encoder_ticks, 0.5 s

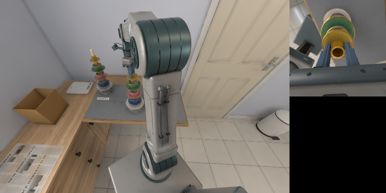R joints 11 9 -3 98 1 72 125, 493 -100 1173, 1 0 -100, 67 -75 0, 28. Torso joints 543. Base. Head -31 48. Camera -9 110 1554, 58 -35 -74, -52 -86 0
2171,2150,2018,3165,2056,2872,3466,28,543,0,0,2048,1695,2590

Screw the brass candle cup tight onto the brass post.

2173,2150,2020,3166,2056,2871,3448,41,543,0,0,2048,1696,2590
